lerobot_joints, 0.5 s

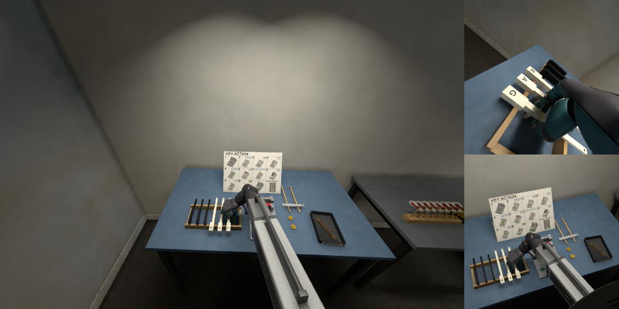R joints -10 78 104 38 -75 -89, 597 206 56, -1 0 -100, 1 100 0, 20, tips 15 30 122, 24 65 123, 6 65 123, -9 32 79, -18 32 70. Torso joints 693. Base. Camera 43 174 872, 83 2 -56, 3 -100 0
{"j1.pos": -9.5, "j2.pos": 78.5, "j3.pos": 103.5, "j4.pos": 37.7, "j5.pos": -75.3, "j6.pos": -88.9, "grip.pos": 21, "thumb_x.pos": 14.8, "thumb_y.pos": 30.2, "thumb_z.pos": 122.1, "index_x.pos": 23.7, "index_y.pos": 64.7, "index_z.pos": 123.2, "middle_x.pos": 6.1, "middle_y.pos": 65.2, "middle_z.pos": 122.6, "ring_x.pos": -9.0, "ring_y.pos": 31.6, "ring_z.pos": 78.8, "little_x.pos": -18.0, "little_y.pos": 32.2, "little_z.pos": 70.3, "t1.pos": 693.1, "forward.pos": 0.0, "left.pos": 0.0, "turn_left.pos": 0.0}

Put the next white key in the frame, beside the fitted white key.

{"j1.pos": -9.5, "j2.pos": 78.5, "j3.pos": 103.5, "j4.pos": 37.7, "j5.pos": -75.3, "j6.pos": -88.8, "grip.pos": 12, "thumb_x.pos": 14.8, "thumb_y.pos": 33.3, "thumb_z.pos": 121.3, "index_x.pos": 23.9, "index_y.pos": 61.7, "index_z.pos": 122.3, "middle_x.pos": 6.0, "middle_y.pos": 56.9, "middle_z.pos": 122.7, "ring_x.pos": -9.1, "ring_y.pos": 31.3, "ring_z.pos": 78.1, "little_x.pos": -17.7, "little_y.pos": 32.5, "little_z.pos": 71.1, "t1.pos": 693.1, "forward.pos": 0.0, "left.pos": 0.1, "turn_left.pos": 0.0}
